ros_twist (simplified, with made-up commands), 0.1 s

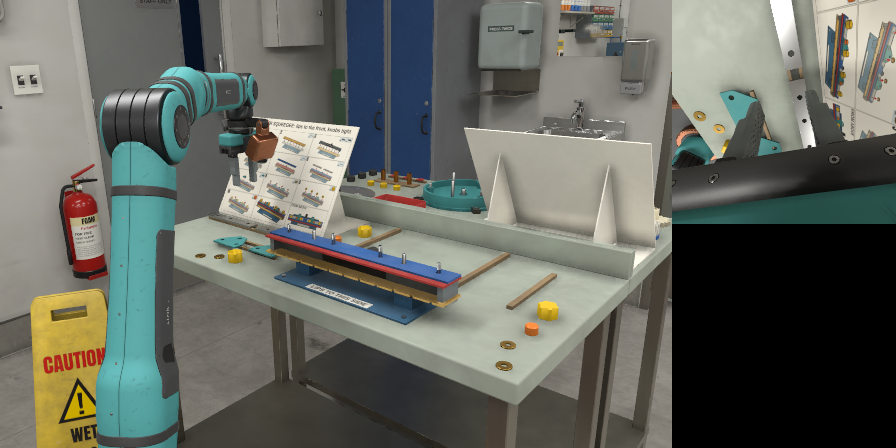R 752 265 142, 0 -1 -100, 97 -26 0, 44. Base. Camera -461 -635 477, 85 44 -30, 46 -89 -3

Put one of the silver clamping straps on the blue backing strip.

twist: {linear: {x: 0.077, y: 0.143, z: -0.183}, angular: {x: 0.00, y: 0.00, z: 0.00}}
gripper: {position: 0.044}
cmd_vel: {linear: {x: 0.000, y: 0.000}, angular: {z: 0.00}}
